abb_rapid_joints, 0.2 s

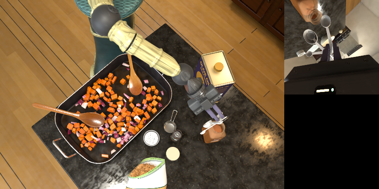R joints -10 65 55 75 65 -16 -79, 655 514 275, 51 69 -52, -50 72 47, 11. Torso joints 855. Camera 940 237 1239, -35 -1 -94, -5 100 1
MoveAbsJ [-10.4,65.5,54.5,75.3,65.3,-16.2,-78.6], vmax, fine, tool0;
g_MoveTo 11.0;
Set_torso [854.9];

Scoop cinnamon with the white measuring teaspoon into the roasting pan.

MoveAbsJ [-11.0,66.1,53.9,74.8,58.3,-15.0,-80.9], vmax, fine, tool0;
g_MoveTo 0.1;
